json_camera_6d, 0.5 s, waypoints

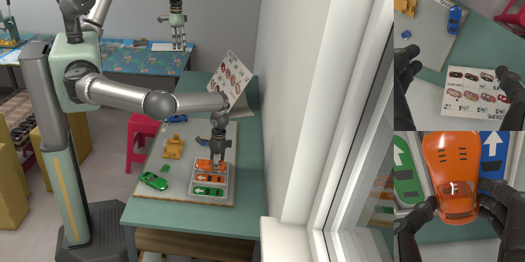R 85 142 1423, -2 81 59, 14 -58 80, 52, tips 0 -38 144, 23 31 146, 0 32 146, -23 32 146. L -103 -452 1665, -2 85 52, -25 -51 83, 103, tips 0 61 145, 23 -60 147, 0 -60 147, -23 -102 129. Base. Camera 995, 2 -83 -55
{"right": {"position": [0.085, 0.142, 1.423], "rotation": [-0.990, -0.101, 0.102, 0.142, -0.580, 0.802], "gripper": 0.052, "thumb": [0.000, -0.038, 0.144], "index": [0.023, 0.031, 0.146], "middle": [0.000, 0.032, 0.146], "ring": [-0.023, 0.032, 0.146]}, "left": {"position": [-0.103, -0.452, 1.665], "rotation": [-0.969, 0.113, -0.218, -0.245, -0.507, 0.826], "gripper": 0.103, "thumb": [0.000, 0.061, 0.145], "index": [0.023, -0.060, 0.147], "middle": [0.000, -0.060, 0.147], "ring": [-0.023, -0.102, 0.129]}, "base": [0.000, 0.000, 0.000]}

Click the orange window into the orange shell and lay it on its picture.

{"right": {"position": [0.083, 0.184, 1.432], "rotation": [-0.990, -0.101, 0.101, 0.141, -0.579, 0.803], "gripper": 0.038, "thumb": [0.000, -0.003, 0.133], "index": [0.023, 0.012, 0.142], "middle": [0.000, 0.012, 0.142], "ring": [-0.023, 0.012, 0.142]}, "left": {"position": [-0.102, -0.453, 1.664], "rotation": [-0.969, 0.112, -0.219, -0.245, -0.507, 0.826], "gripper": 0.104, "thumb": [0.000, 0.062, 0.145], "index": [0.023, -0.060, 0.147], "middle": [0.000, -0.059, 0.147], "ring": [-0.023, -0.101, 0.130]}, "base": [0.000, 0.000, 0.000]}
